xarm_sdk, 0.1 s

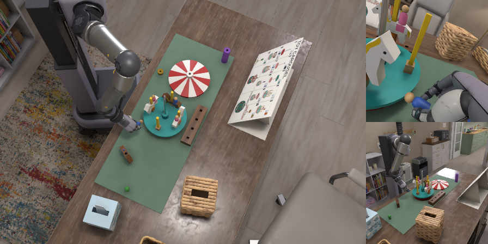R 221 -453 81, 33 24 -91, 59 -81 0, 5, tips 13 27 104, 13 52 105, 6 37 53, -8 35 47. Base. Camera 317 -1050 1671, 6 35 -93, 100 -9 4
arm.set_servo_cartesian([221.0, -452.8, 80.6, 179.9, -24.0, 36.2])
arm.set_gripper_position(53)
arm.move_thumb(12.9, 27.0, 104.3)
arm.move_index(13.1, 52.2, 105.2)
arm.move_middle(5.7, 37.1, 53.3)
arm.move_ring(-8.4, 35.4, 47.1)
base.move(0.0, 0.0, 0.0)

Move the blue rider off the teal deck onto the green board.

arm.set_servo_cartesian([214.2, -475.3, 73.2, 179.9, -24.1, 55.3])
arm.set_gripper_position(0)
arm.move_thumb(13.9, 38.6, 100.8)
arm.move_index(14.7, 41.4, 102.0)
arm.move_middle(5.6, 37.1, 53.6)
arm.move_ring(-8.4, 35.5, 47.0)
base.move(-0.1, -0.1, 0.0)
